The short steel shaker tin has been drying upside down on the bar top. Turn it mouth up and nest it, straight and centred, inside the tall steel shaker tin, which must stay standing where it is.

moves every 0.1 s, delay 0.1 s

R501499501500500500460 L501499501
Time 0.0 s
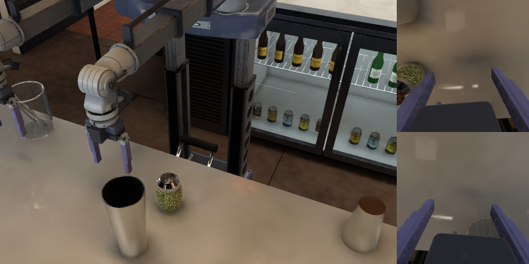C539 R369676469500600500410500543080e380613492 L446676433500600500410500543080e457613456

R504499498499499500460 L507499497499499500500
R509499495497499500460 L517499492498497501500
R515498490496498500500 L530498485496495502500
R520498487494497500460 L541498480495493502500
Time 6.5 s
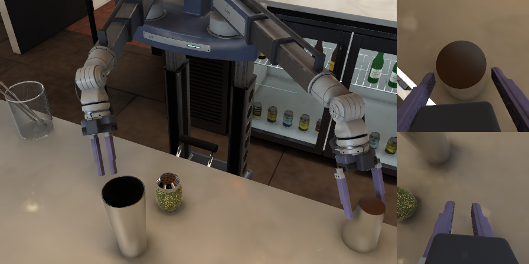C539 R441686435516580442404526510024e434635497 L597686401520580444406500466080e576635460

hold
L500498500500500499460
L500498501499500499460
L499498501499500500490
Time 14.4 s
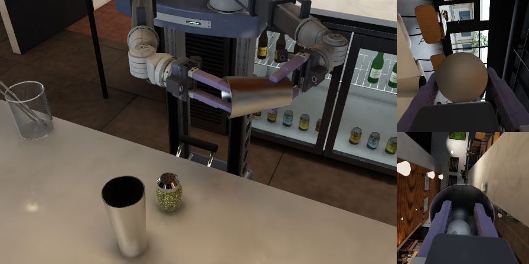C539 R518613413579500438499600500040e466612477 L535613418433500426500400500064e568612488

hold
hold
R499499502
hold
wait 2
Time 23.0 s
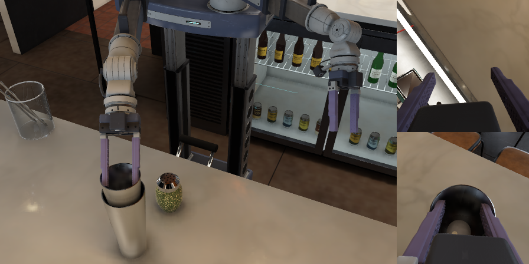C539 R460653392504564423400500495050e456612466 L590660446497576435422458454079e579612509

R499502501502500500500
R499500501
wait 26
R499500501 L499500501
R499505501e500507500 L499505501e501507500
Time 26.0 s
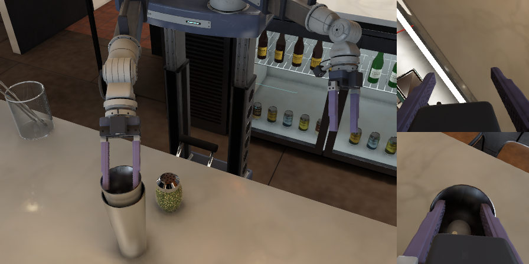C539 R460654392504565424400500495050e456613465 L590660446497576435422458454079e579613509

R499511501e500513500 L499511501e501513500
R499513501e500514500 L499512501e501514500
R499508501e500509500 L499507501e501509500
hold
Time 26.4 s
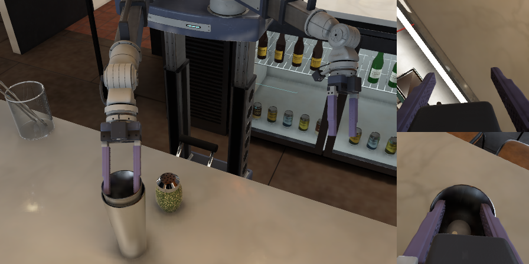C539 R460658392504565424400500495050e456617465 L590665446497576435422458454079e579617509

hold
hold
R499498501500500500479
hold
hold
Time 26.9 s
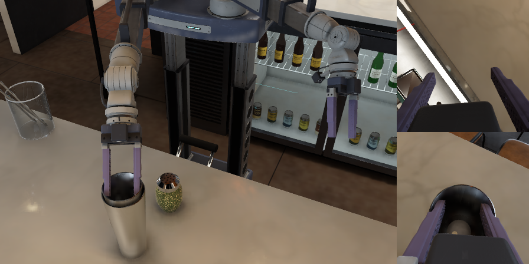C539 R460658392504565424400500495050e456617465 L590665446497576435422458454079e579617509

hold
hold
hold
hold
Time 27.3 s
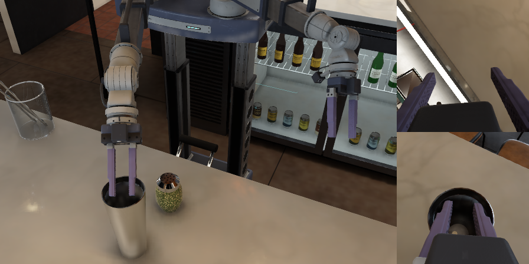C539 R460658392504565424400500495029e456617465 L590665446497576435422458454079e579617509

R499496502499500500500
R499493503496500500500
R498487507493500499500
R498481512490500499500
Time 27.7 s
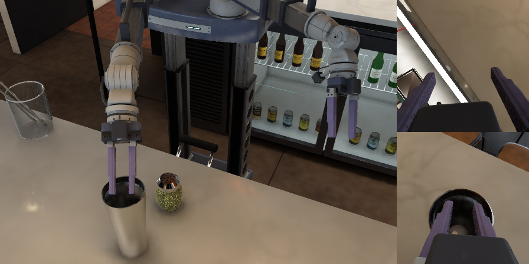C539 R460656393504561421400500495029e456617468 L590665446497576435422458454079e579617509

R498479521489500499500
R498481531490500500540
R497485538492500500540
R497488540494500500540
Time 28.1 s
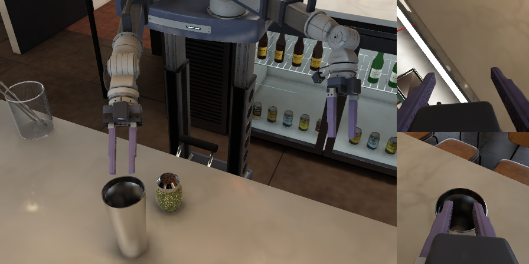C539 R459648407504549413400500495034e455617484 L590665447497576435422458454079e579617509

R497491536496500499540
R497494531498500499540
R497497525499500500533 L499499501
R498498518
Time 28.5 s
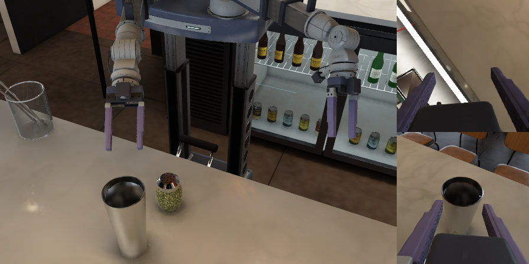C539 R458646419504546411400500495070e455617499 L590665447497576435422458454079e579617509

R499499510
R499499504
hold
hold
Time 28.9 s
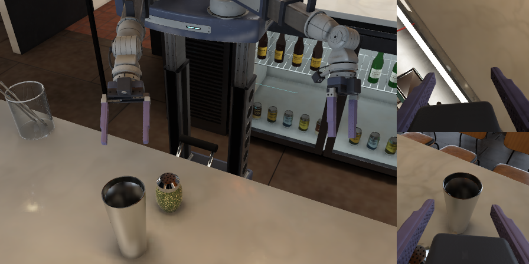C539 R458646420504546411400500495080e455617501 L590665447497576435422458454079e579617509

hold
hold
hold
hold
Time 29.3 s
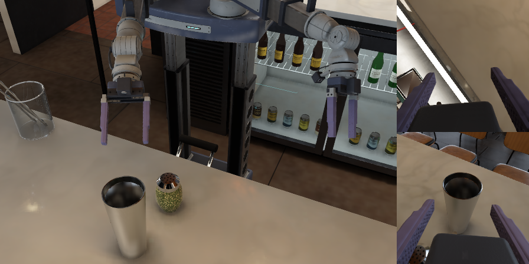C539 R458646420504546411400500495080e455617501 L590665447497576435422458454079e579617509

hold
hold
hold
hold
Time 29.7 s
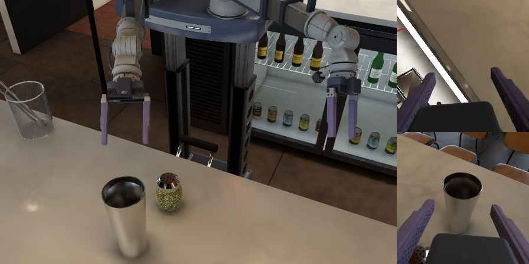C539 R458646420504546411400500495080e455617501 L590665447497576435422458454079e579617509

done
